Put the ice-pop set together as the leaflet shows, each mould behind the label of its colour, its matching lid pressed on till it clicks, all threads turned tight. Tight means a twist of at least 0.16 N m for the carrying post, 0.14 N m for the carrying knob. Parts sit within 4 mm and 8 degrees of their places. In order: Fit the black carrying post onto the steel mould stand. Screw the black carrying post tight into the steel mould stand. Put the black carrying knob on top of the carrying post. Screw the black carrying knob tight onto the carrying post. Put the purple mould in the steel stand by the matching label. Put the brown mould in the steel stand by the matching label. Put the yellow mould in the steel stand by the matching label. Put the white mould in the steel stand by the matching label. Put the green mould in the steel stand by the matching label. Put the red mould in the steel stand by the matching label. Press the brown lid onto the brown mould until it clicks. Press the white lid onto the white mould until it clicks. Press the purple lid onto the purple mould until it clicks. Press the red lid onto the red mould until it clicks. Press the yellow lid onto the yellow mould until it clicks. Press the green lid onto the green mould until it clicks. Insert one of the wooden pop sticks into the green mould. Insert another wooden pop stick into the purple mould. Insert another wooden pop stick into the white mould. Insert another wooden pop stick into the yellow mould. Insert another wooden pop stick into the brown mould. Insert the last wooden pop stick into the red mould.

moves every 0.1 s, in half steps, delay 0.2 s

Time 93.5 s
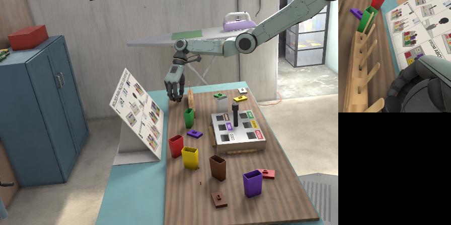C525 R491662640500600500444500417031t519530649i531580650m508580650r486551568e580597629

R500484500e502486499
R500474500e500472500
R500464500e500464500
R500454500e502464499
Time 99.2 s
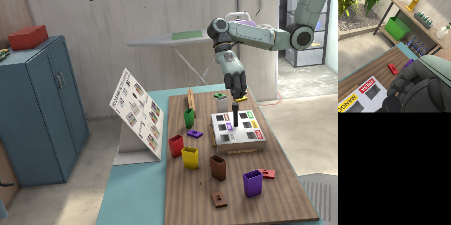C525 R550624546499600500520500402030t519531649i531580650m507579650r486552568e622587586

R496512501i498493499
R492522499
R493524501502500499500
R497520500
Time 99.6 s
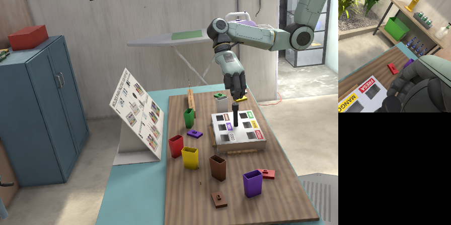C525 R549625546499600500520500402030t520531649i531580650m508580650r486552568e622587586

R500512500500508500500
R501504502500522500500
R501502502500548500500t501512498i499492498m499496499
R501502502500574500500t502514497i499491498m499495499
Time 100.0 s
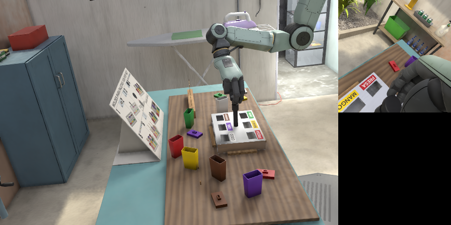C525 R549629546500600500517500402030t520531649i531580650m508580650r486552568e622587586

R503502500501584502500t502515496i499490497m500494498
R502502499501580502500
R502502499500576503500
R502502499500570503500
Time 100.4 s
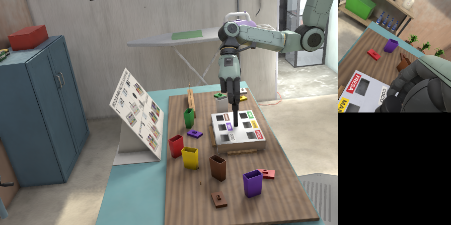C525 R549629546501600500470501405030t519531649i531580650m508580650r486552568e636591587

R503502500500566500500
R502502499500562500500
R502502499501560502500
R502502499501560502500
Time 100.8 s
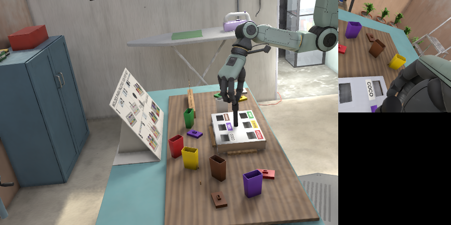C525 R549630546501600500425501434030t518531648i531579650m508579650r486552568e649592588

R502502499501558502500t505516497
R502502499501558502500
R500502497500560500500
R500502497500560500500
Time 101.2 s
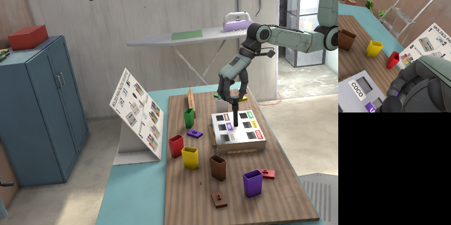C525 R549630546500600500404500473030t518531648i531579650m508579650r486552568e654592589

R500502497500560500500
R499502496500564500500
R499502496500570500500
R499502496502574499500
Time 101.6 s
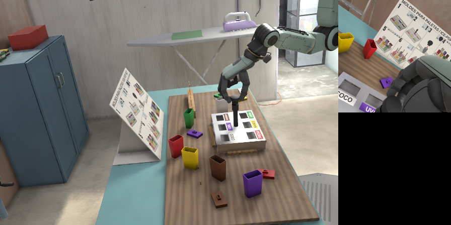C525 R549630546500600500402500517030t519531649i531579650m508579650r486552568e652592588

R499502496502578499500
R498502494502584499500
R498500494502576499500
R498500497502542499500
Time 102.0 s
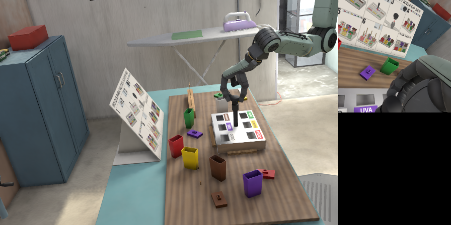C525 R549630546500600499425500567030t518531649i531579650m508579650r486552568e642591580

R498500497
R498500497500502500500
Rt506515496
hold
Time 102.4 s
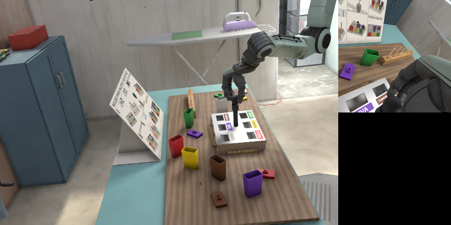C525 R549630546500600500453500588029t518531649i531580650m508580650r486552568e634589573

Rt504509498i499494499m500496499
R498500497t500502500i500499500m500499500
R499498498t500499500i500501500m500501500
hold
R500498500500496500500t500499500i500501500m500501500
R500498500500488500500m500501500
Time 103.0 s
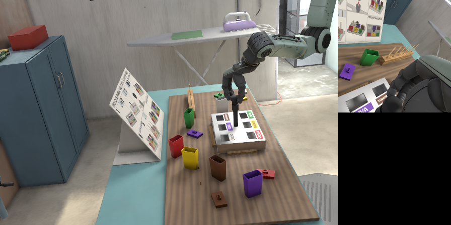C525 R549629546500600500453500588032t518530649i531581650m508581650r486552568e634589573

R500500500500470500500t500496500i500504500m500504500
R501500502500442500500m500505500
R502500503498422501500r500499501
R502500503498418501500t501500500m500501500r500498506
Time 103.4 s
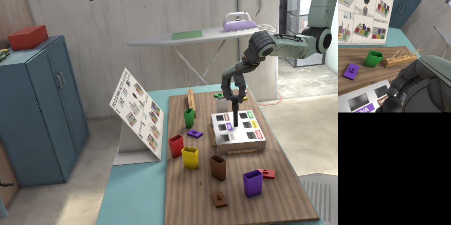C525 R549629546500600500443500582036t518528649i531583650m508583650r486552568e636590575

R501500502498422501500
R501500502498428501500i499500500r500499507
R500500500498436501500r500499506
R500500500498440501500r500499505
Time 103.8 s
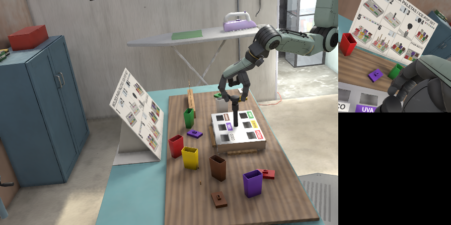C525 R549629546501600500407500536041t519526649i531586650m508587650r486550572e648592585

R501500502498440501500
R501500502498440501500
R498500501498442501500r500500501
R498500501500442500500
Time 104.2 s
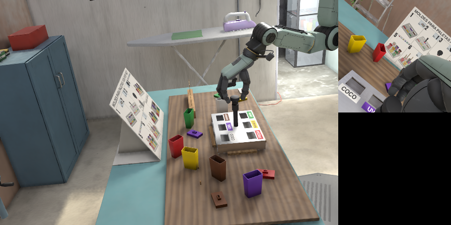C525 R549629546500600500401500489041t519526649i530586650m508586650r486548579e654592589

R500500500500442500500t501500500
R500500500499442498500
R500500503499440498500
R498500501500436500500
